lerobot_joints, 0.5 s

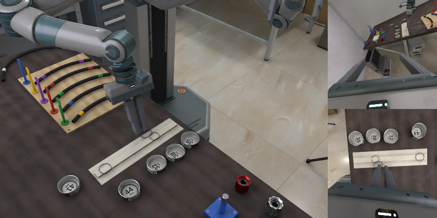R joints 43 81 -48 116 -105 76 40, 511 -501 38, 24 2 -97, -11 -99 -5, 13. L joints 41 24 -14 130 -113 89 -20, 579 71 250, 45 -76 -47, -89 -32 -33, 128. Torso joints 643. Camera 1058 -833 687, -59 46 -67, 61 79 0
{"right_j1.pos": 42.5, "right_j2.pos": 81.2, "right_j3.pos": -48.2, "right_j4.pos": 116.2, "right_j5.pos": -104.9, "right_j6.pos": 75.9, "right_j7.pos": 40.4, "right_grip.pos": 10, "left_j1.pos": 41.5, "left_j2.pos": 24.2, "left_j3.pos": -14.0, "left_j4.pos": 130.2, "left_j5.pos": -112.5, "left_j6.pos": 89.2, "left_j7.pos": -19.9, "left_grip.pos": 100, "t1.pos": 643.2}

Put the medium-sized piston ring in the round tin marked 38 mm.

{"right_j1.pos": 41.1, "right_j2.pos": 79.8, "right_j3.pos": -49.1, "right_j4.pos": 114.8, "right_j5.pos": -106.8, "right_j6.pos": 74.3, "right_j7.pos": 40.4, "right_grip.pos": 10, "left_j1.pos": 41.4, "left_j2.pos": 24.2, "left_j3.pos": -14.0, "left_j4.pos": 130.2, "left_j5.pos": -112.5, "left_j6.pos": 89.2, "left_j7.pos": -19.9, "left_grip.pos": 100, "t1.pos": 643.2}
